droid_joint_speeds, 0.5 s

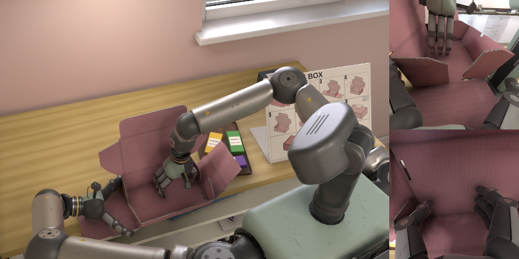R joints 111 -5 -117 85 -62 15 96, 541 81 882, 14 2 -99, 10 99 4, 83, tips 0 -52 145, 23 50 147, 0 49 147, -23 49 147. L joints 86 54 -116 71 -32 81 118, 528 243 889, -24 -94 -26, -97 26 -5, 126, tips 0 102 125, 23 -100 130, 0 -103 129, -23 -102 129. Torso joints 660. Base. Camera -246 496 1920, 64 -39 -67, -49 -87 3

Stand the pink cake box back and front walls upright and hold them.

[0.00, 0.00, 0.00, 0.00, 0.00, 0.00, 0.00, 0.35, 0.000, 0.000, 0.000, 0.000, 0.000, 0.000, 0.000, 0.000, 0.000, 0.000, 0.000, 0.000, -0.32, 0.23, 0.49, 0.31, 0.07, -0.41, 0.28, 0.00, 0.000, 0.000, 0.000, 0.000, -0.003, -0.001, 0.000, 0.000, 0.000, 0.000, 0.000, 0.000, 0.000, 0.000, 0.000, 0.000]
